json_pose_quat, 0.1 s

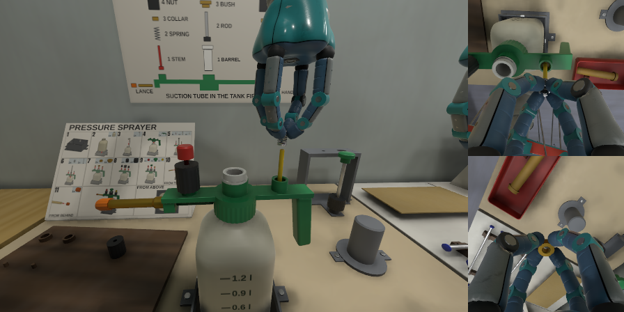R 425 -160 285, -1 0 -100, 97 24 -1, 12, tips 0 -12 123, 12 0 123, 0 13 122, -13 0 123. L 380 51 294, -1 0 -100, 94 -33 -1, 8, tips 0 9 123, 11 0 123, 0 -12 123, -10 0 123. Base. Head 22 17. Camera 164 34 321, 89 35 -30, 37 -93 0
{"right": {"position": [0.425, -0.160, 0.285], "rotation": [0.002, -0.618, -0.786, 0.002], "gripper": 0.012, "thumb": [0.000, -0.012, 0.123], "index": [0.012, 0.000, 0.123], "middle": [0.000, 0.013, 0.122], "ring": [-0.013, 0.000, 0.123]}, "left": {"position": [0.380, 0.051, 0.294], "rotation": [0.002, -0.816, -0.579, 0.002], "gripper": 0.008, "thumb": [0.000, 0.009, 0.123], "index": [0.011, 0.000, 0.123], "middle": [0.000, -0.012, 0.123], "ring": [-0.010, 0.000, 0.123]}, "base": [0.000, 0.000, 0.000], "head": [0.376, 0.300]}

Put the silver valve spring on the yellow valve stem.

{"right": {"position": [0.425, -0.160, 0.286], "gripper": 0.000, "thumb": [0.000, -0.005, 0.120], "index": [0.002, -0.002, 0.118], "middle": [0.001, 0.004, 0.118], "ring": [-0.003, -0.002, 0.118]}, "left": {"position": [0.380, 0.052, 0.286], "gripper": 0.000, "thumb": [0.000, 0.003, 0.120], "index": [0.001, 0.000, 0.118], "middle": [0.000, -0.003, 0.118], "ring": [0.000, 0.000, 0.118]}}
